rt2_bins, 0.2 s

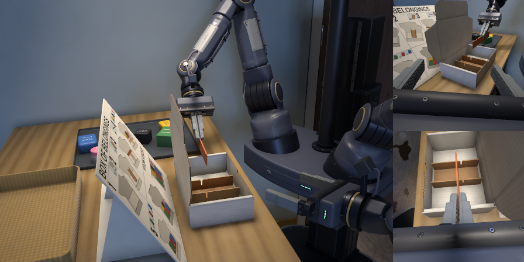R 398 -168 128, 42 62 -66, 84 -54 3, 2. L 509 220 172, 3 -100 -7, -99 -2 -13, 110. Base. Camera 1075 589 586, -61 -69 -40, -74 67 -4

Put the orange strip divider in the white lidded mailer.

0 150 159 126 131 130 131 245 128 128 128 128 128 128 0 128 128 128
